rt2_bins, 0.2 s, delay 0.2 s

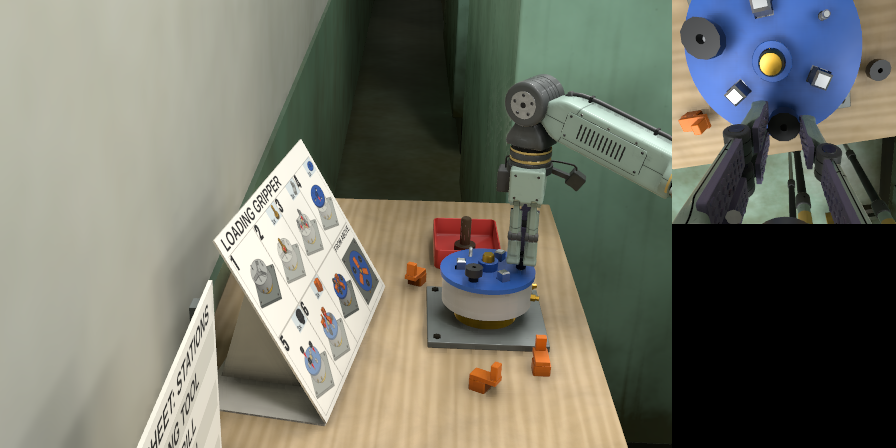R 544 264 993, -1 0 -100, 12 -99 -1, 26. Base. Camera 290 1679 1656, 34 -85 -40, -93 -38 0

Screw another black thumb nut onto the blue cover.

0 128 128 128 127 128 45 220 128 128 128
